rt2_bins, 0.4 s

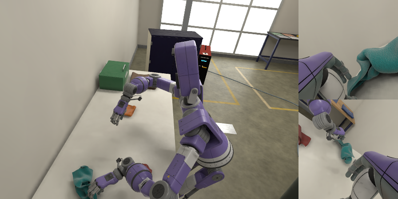R 494 -70 193, 17 0 -98, 33 94 6, 50, tips 15 14 124, 21 79 125, 4 79 125, -12 80 122. L 545 332 31, 43 34 -84, -66 -51 -54, 40, tips 15 -20 124, 21 -74 125, 4 -74 126, -13 -75 121. Base. Camera 318 872 991, -1 -84 -54, -99 -5 9

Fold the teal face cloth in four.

0 128 128 128 128 128 128 123 128 128 128 128 128 128 128 128 128 128 128 128 136 134 127 128 128 128 150 128 128 128 128 128 128 128 128 128 128 128 128 128 128 128
